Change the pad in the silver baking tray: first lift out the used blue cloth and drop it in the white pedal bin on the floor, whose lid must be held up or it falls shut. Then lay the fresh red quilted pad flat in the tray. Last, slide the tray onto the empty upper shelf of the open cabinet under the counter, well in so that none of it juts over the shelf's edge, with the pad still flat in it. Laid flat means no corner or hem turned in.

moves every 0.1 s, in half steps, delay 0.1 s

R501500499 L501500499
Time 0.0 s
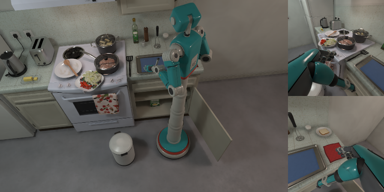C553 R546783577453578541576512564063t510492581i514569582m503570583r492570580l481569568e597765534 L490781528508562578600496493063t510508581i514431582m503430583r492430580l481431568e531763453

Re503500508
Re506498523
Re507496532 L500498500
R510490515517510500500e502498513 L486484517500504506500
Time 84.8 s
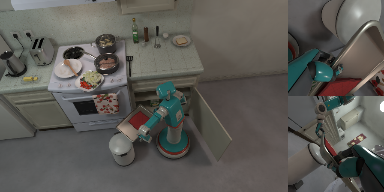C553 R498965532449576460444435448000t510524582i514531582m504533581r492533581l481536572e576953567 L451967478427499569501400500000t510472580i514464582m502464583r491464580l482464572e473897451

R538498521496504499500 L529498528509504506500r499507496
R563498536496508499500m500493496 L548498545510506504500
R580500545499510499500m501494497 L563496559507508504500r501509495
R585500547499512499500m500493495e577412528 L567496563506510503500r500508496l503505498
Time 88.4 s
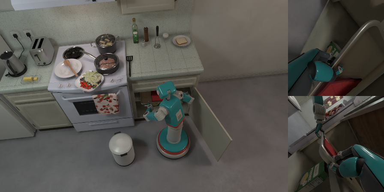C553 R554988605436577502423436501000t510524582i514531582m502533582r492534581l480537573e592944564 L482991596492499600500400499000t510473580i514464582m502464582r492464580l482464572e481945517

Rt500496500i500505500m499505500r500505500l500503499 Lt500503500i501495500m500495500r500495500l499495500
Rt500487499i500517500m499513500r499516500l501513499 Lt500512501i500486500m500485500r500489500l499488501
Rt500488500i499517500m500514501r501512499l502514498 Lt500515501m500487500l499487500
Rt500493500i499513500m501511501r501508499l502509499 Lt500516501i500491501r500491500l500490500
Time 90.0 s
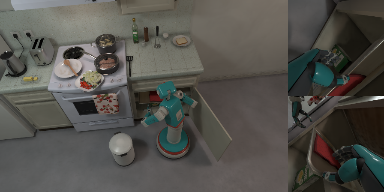C553 R544981600443580518425441530034t508507582i513551582m502551583r492551580l482553572e598941548 L480989579492497600499400497037t510492582i514446583m502445582r492446580l482444572e474946500

R421494478496548496500t501501500m500501500l500501500 L456478462
R423492478497546497500 L456478462
R429498478496546493500t500499500i500501500r500501500 L457478461
R425502477494552489500e422568502 L467482471
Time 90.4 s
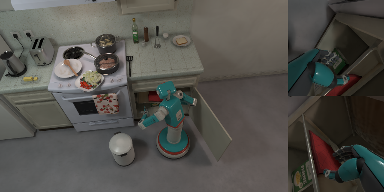C553 R526980595455583533439444557031t510511582i513551582m502552583r492552580l482554572e598940555 L470985571492497600499400497037t510492582i514446583m502445582r492445580l482444572e467941491

R411502471491556489500e379588454 L486492486
R423498475493542493500e394564471
R463496486497520497500e449522523
Re492496559
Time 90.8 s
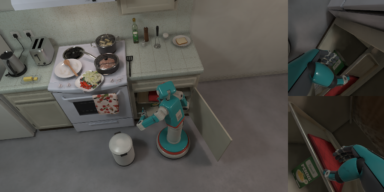C553 R509980590474587542461451578032t510510582i513552582m502552583r492553580l482554572e579955551 L466983567492497600499400497037t510492582i514446583m502445582r492445580l482444572e465938488

Re501488568
Re496486566
R496500499499504499500t500499500m500501500l500501500e481492554
R460500492496526496500e426522503
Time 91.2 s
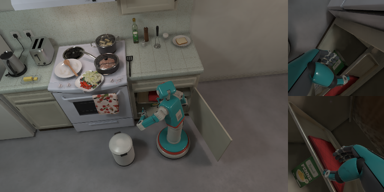C553 R508980590476587542462451579032t510510582i513552582m502552583r492553580l482554572e577953564 L466983567492497600499400496037t510492582i514446583m502445582r492445580l482444572e465938487

R426502484494544494500e375540459
R432510486494536494500e389526461
R462522499497520497500e435506489
R486532511499508499500e470498504
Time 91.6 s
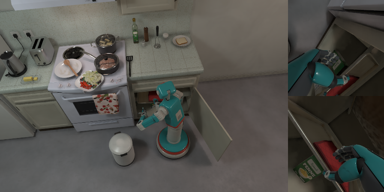C553 R497981588489589543480455587033t510509582i513552582m502553583r492553580l482555572e559958561 L466983567492497600499400496037t510492582i514446583m502445582r492445580l482444572e465938488

R496536516t500505500i500495500m500495500r500495500l500494500
R500522511
R501508504t500505500m500495500r500495500l500494500
Rt500505500i500496500m500495500r500495500l500494500
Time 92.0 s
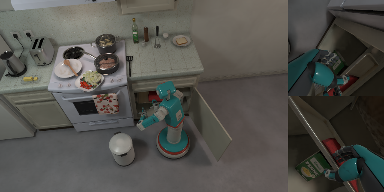C553 R495988590491590543483456588027t510512582i513549582m502550583r492549580l482550572e555958562 L466983567492497600499400496037t510492582i514446583m502445582r492445580l482444572e465938487

Rt500504500i500496500m500495500r500495500l500494500
Rt500505500i500496500m500495500r500495500
Rt500505500i500496500m500495500r500495500l500495500
Rt500505500i500496500m500495500r500495500l500495500
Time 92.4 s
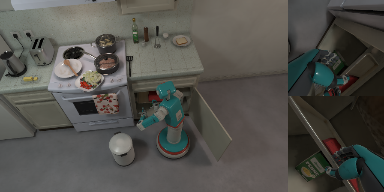C553 R495988590491590543483456588017t510517582i513544582m502544583r492544580l482544572e555958562 L466983567492496600499400496037t510492582i514446583m502445582r492445580l482444572e465938487

Rt500505500i500496500m500495500r500495500
Rt500505500i500501500m500494500r500495500l500496500
Rt500505500m501499500r500495500l500496500
Rt500505500l500496500
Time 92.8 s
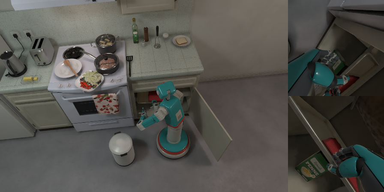C553 R495988590491590543483456588008t510523582i513542583m502539584r492538580l482539572e555958562 L466983567492496600499400496037t510492582i514446583m502445582r492445580l482444572e465938487

Rt500506500r500500499l500496500
Rt501510496i500494499m500494498r500497499l500499500
Rt503524485i500486495m500489495r501495498l501499500
Rt506533471i500479490m501485492r501493497
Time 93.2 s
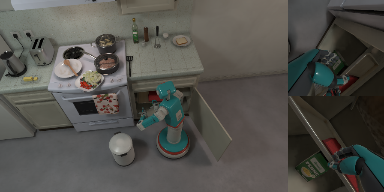C553 R495988590491590543483456588004t510527583i513543583m503540584r492538581l481536572e555958562 L466983567492496600499400496037t510492582i514446583m502445582r492445580l482444572e465938487

Rt506533469i499480489m501485492r501492496l501497499
Rt506532472l501496499
Rt505531473r501494497
Ri499482491r501495498
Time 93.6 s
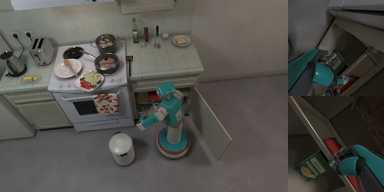C553 R495988590491590544482456588000t512530580i514539581m502537582r492535580l482535572e555958562 L466983567492496600499400496037t510492582i514446583m502445582r492445580l482444572e465938487

Rt504532472l500499499
hold
hold
R500496500
Rl501497499
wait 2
R513496527
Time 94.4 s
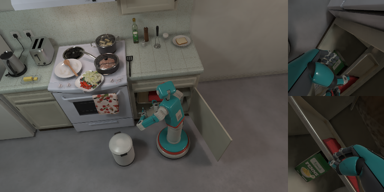C553 R495988590491589544482455588000t512530581i514539582m503537582r492535580l482534572e555958562 L466983567492496600499400496037t510492582i514446583m502445582r492445580l482444572e465938487

R526496554
R532498565
R530498563
R530498563t503532473m501488494l502498499
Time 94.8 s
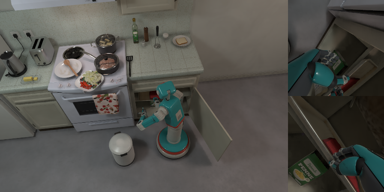C553 R500988601491590544482455588000t512530581i514538581m503536582r492535580l482534572e559956566 L466983567492496600499400496037t510492582i514446583m502445582r492445580l482444572e465938487

R532498562
R532498562
R530498563
R530496563
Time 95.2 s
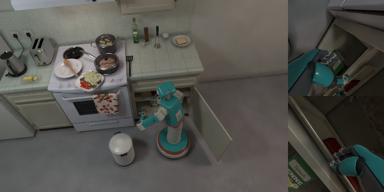C553 R506988615491589544482455588000t511529581i514538581m502536582r492535580l482534572e564953573 L466983567492497600499400496037t510492582i514446583m502445582r492445580l482444572e465938487

R529496559
R519496535
hold
hold
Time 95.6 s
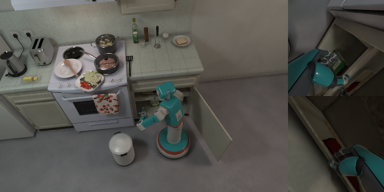C553 R510988625491590544482455588000t511530581i514538581m502536582r492535580l482534572e567950578 L466983567492497600499400496037t510492582i514446583m502445582r492445580l482444572e465938487

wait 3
R500498497
Rt503532474l500497499
hold
hold
R501494499t500519489i500491496m501493497r500498499l501499499
R501492499t501500500i500499500m500499500r500499500l501500500
Rt500498500i500502500m500502500r500502500l501502500
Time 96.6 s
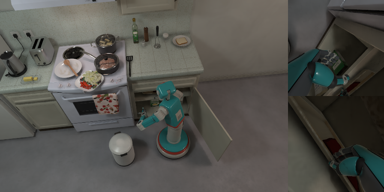C553 R510988625491590544482455588000t511529581i514539582m501536582r492535580l481534571e567950578 L466983567492497600499400496037t510492582i514446583m502445582r492445580l482444572e465938487

Rt500497500i500504500m500504500r500504500l501503500
Rt499490500i500512501m499512500r500511500l500513500
Rt499487499i500512501m500512500r500513500l499514501
Rt498485499i500506501m501509500l498513501
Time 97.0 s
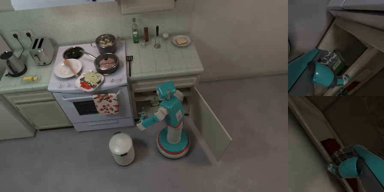C553 R510987625491590543483456588015t511520582i514546582m501544583r492542580l482541572e567950578 L466983567492497600499400496037t510492582i514446583m502445582r492445580l482444572e465938487

Rt499493500i500501500r500506500l500508500
hold
R500496497t499497501
R501486493
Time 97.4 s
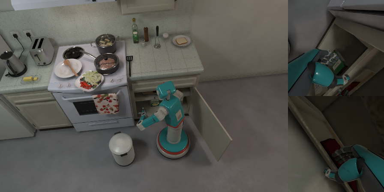C553 R510987625491590543483456588027t510513581i514550583m502550583r492550580l482552572e567950578 L466983567492497600499400496037t510492582i514446583m502445582r492445580l482444572e465938487

R504472490
R504464487t500500501e510490510
R503464483t500501500
R500470460
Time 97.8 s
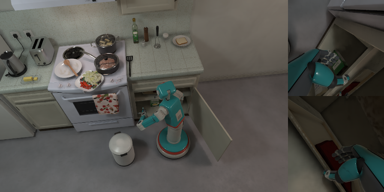C553 R511981622491590543483456588029t510510582i514550583m502550583r492550580l482552572e569949579 L466983567492497600499400496037t510492582i514446583m502445582r492445580l482444572e465938487

R495478434
R491480418
R491482412
R491482410
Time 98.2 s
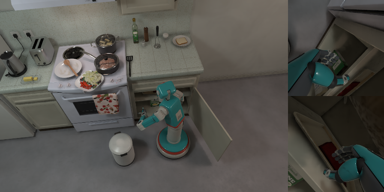C553 R509976608491590543483456588028t510511582i514550583m502550583r492550580l482552572e570951575 L466983567492497600499400496037t510492582i514446583m502445582r492445580l482444572e465938487

R492484414
R497490446
R498496482
hold
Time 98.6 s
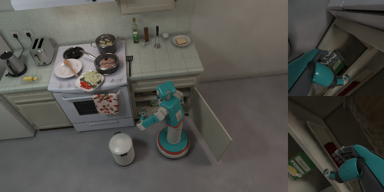C553 R508974594491590543483456588028t510511582i514550583m502550583r492550580l482552572e568955568 L466983567492496600499400496037t510492582i514446583m502445582r492445580l482444572e465938487

hold
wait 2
R501500501
hold
hold
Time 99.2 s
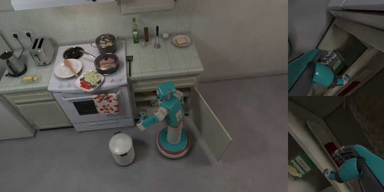C553 R508974594491590543483456588028t510511582i514550583m502550583r492550580l482552572e568955568 L466983567492497600499400496037t510492582i514446583m502445582r492445580l482444572e465938488

hold
R480506534500506500500t500499500i500501500m501501500r500501500
R458514568500512500500i500502500m501502500r500502500l500501500
R450516580500512500500
R451514578501512501500t500498500i500502500m500502500r500502500l500502500
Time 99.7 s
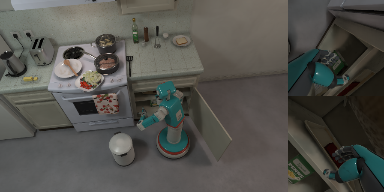C553 R504976602493590544487456589030t510511582i514551583m503551583r492551580l482552572e562955570 L466983567492497600499400496037t510492582i514446583m502445582r492445580l482444572e465938488

R453514580501514501500
R455516574500514500500
R469522554
R488530535
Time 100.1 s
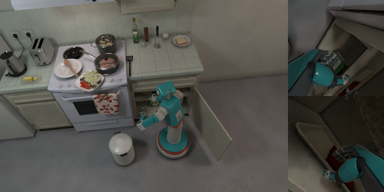C553 R493980618498590544495456590033t510509582i514552583m503553583r492553580l482554572e548952574 L466983567492497600499400496037t510492582i514446583m502445582r492445580l482444572e465938487

R496534524500500503500
R500532517
R501520510
hold
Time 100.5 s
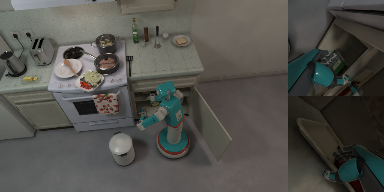C553 R491987624497590544497456590032t509510582i514552583m503553583r492553580l482554572e542950575 L466983567492496600499400496037t510492582i514446583m502445582r492445580l482444572e465938487

Rt500504501i500495500m500495500r500495500l500495500
hold
Ri500495500m500495500r500495500
Rt500502500i500495500m500495500r500495500l500495500
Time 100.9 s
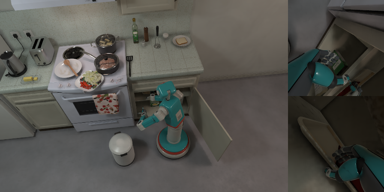C553 R491987625497590544496456590023t510516582i514549583m503549583r492550580l482551572e542950575 L466983567492496600499400496037t510492582i514446583m502445582r492445580l482444572e465938488

Rt500502500i500495500m500495500r500495500l500495500
Ri500495500m500495500r500495500l500495500
Rt500502501i500495500m500495500r500495500l500495500
Ri500495500m500495500r500495500l500495500
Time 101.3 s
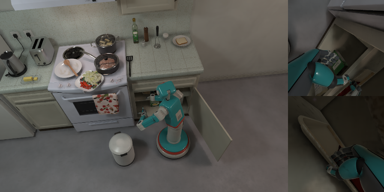C553 R491988625497590544496456590013t510520581i514543583m503544583r492544580l482545572e542950575 L466983567492497600499400496037t510492582i514446583m502445582r492445580l482444572e465938488

Rt500502501i500495500m500495500r500495500l500495500
Rt500504500i500495500m500495500r500495500l500495500
Rt500504500i500494500m500495500r500495500l500495500
Rt500505500i500499500m500499500r500495500l500495500
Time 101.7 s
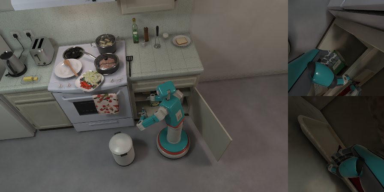C553 R491988625497590544496456590005t510523582i514538583m503538583r492538580l482539572e542950575 L466983567492497600499400496037t510492582i514446583m502445582r492445580l482444572e465938487

Rt500508497i499494497m500497498r500499499l500494500
Rt503524487i498485492m500493496r501496498
Rt506534473i498477486m501488493r501493497l501497499
Rt507536468i498477485m501488493r501494497l502495498
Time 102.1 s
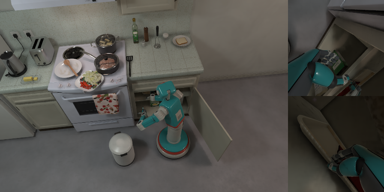C553 R491988625497590544496456590001t510525582i514536583m503536583r492536580l481535573e542950575 L466983567492497600499400496037t510492582i514446583m502445582r492445580l482444572e465938487

Rt507535470i497478486l503495498
Rt506534472m502490495r501495498
hold
R500494497t506534471r500496498
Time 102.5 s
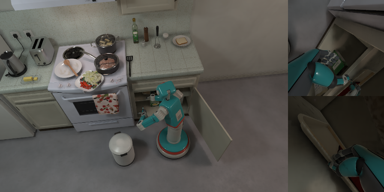C553 R491988625497589545496455589000t511527581i514535583m502535582r492535580l481535573e542950575 L466983567492497600499400496037t510492582i514446583m502445582r492445580l482444572e465938487

hold
hold
R503496497
hold
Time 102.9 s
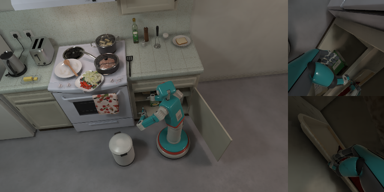C553 R491988625497589545496455589000t511527581i514535583m504535582r492535580l481535573e542950575 L466983567492497600499400496037t510492582i514446583m502445582r492445580l482444572e465938487

R504496499
R513496496499498501500t505534472r501495498l504495498
R524496493499494501500
R530498493497492500500 L501498499
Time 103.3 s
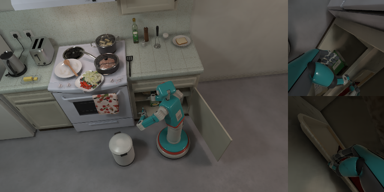C553 R493988624496589545494455589000t511527581i514535583m504535582r492535580l482535573e544951575 L466983567492496600499400496037t510492582i514446583m502445582r492445580l482444572e465938487

R530498493499492499500e535502510
R528496491500492500500
R528496491499492501500l501496498
R530498493499492501500
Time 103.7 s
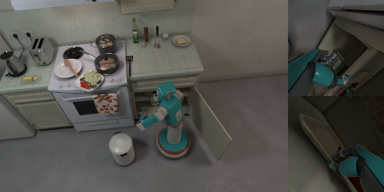C553 R498987623494589545488455588000t511527581i514535583m504535582r492535580l483534573e553952576 L466983567492497600499400496037t510492582i514446583m502445582r492445580l482444572e465938487

R528498491497492500500
R517498494
R506496497
hold
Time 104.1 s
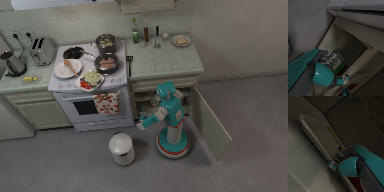C553 R503987622492590544484455588000t511527581i514535583m504535582r492535580l482534572e560952577 L466983567492497600499400496037t510492582i514446583m502445582r492445580l482444572e465938487

hold
hold
hold
R501498499
R501500499i498479487l503496498
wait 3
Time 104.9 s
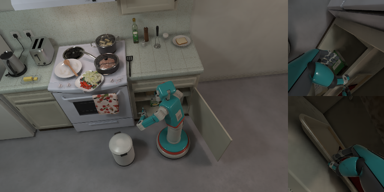C553 R503988622492590544484455588000t511527581i514535583m504535582r492535580l483534572e560952577 L466983567492497600499400496037t510492582i514446583m502445582r492445580l482444572e465938487

R503496500t501520489i499488494m499495497r500498499l501498499
R503494500t500499500i500499500m500499500r500499500l499500500
R501494499t500498500i500502500m500502500r500502500l500502500
Rt500497500i501504500m501504500r500505500l500503500
Rt500492500i500512500m501510500r500512500l501512500
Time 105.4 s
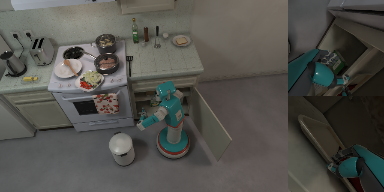C553 R503987622492590543484456588004t511522582i514536583m504536582r492535580l482535572e560952577 L466983567492497600499400496037t510492582i514446583m502445582r492445580l482444572e465938487

Rt499489500i500514500m500513501l500515500
Rt499488499i500511500m499511500r500509501l500510500
Rt499494500m499506500r500506500l500507500
Rm498502500r500504500
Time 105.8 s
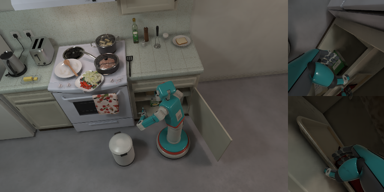C553 R503987622492590543484456588027t511512582i514550583m504549582r492547580l482549572e560952577 L466983567492497600499400496037t510492582i514446583m502445582r492445580l482444572e465938487

R501496499l500503500
R503484494
R504472490
R503464489
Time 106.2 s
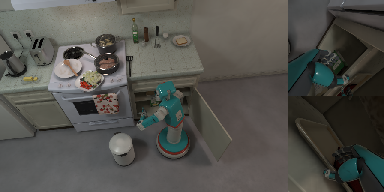C553 R503985621492590543484456589029t510511582i514550583m503550583r492550580l482552572e560952577 L466983567492497600499400496037t510492582i514446583m502445582r492445580l482444572e465938487

R503464483t500499500i500502500m500502500r500502500l500502500
R510470459
R516474435t500497500i500503500m500504500r500504500l500504500
R518476419
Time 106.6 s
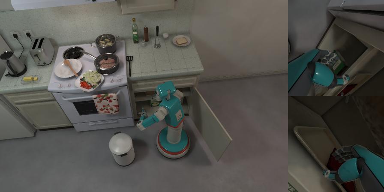C553 R504978614492590543484456588032t510510582i514552583m503552583r492552580l482554572e563952576 L466983567492497600499400496037t510492582i514446583m502445582r492445580l482444572e465938487

R518478414t500496500i500504500m500504500r500504500l500504500
R519480412
R519480418
R511488449
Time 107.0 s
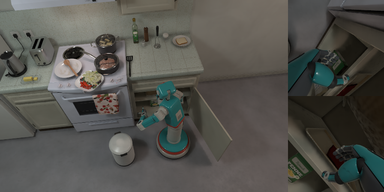C553 R508973596492590543484456588039t510506582i514556583m503556583r492556580l482558572e567954569 L466983567492496600499400496037t510492582i514446583m502445582r492445580l482444572e465938487

R504496482l499501500
hold
hold
hold
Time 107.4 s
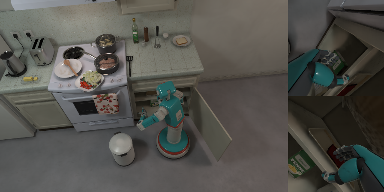C553 R509972592492590543485456589040t510506582i514556583m503556583r492556580l481559572e568955566 L466983567492497600499400496037t510492582i514446583m502445582r492445580l482444572e465938487

hold
hold
hold
hold
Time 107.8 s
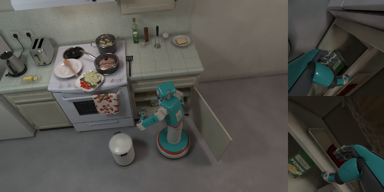C553 R509972592492590543485456589040t510506582i514556583m503556583r492556580l481559572e568955566 L466983567492497600499400496037t510492582i514446583m502445582r492445580l482444572e465938487

hold
hold
hold
hold
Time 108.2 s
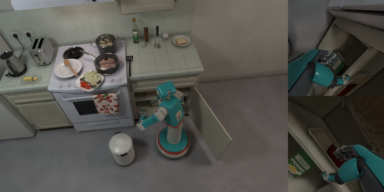C553 R509972592492590543485456589040t510506582i514556583m503556583r492556580l481559572e568955566 L466983567492497600499400496037t510492582i514446583m502445582r492445580l482444572e465938487

done
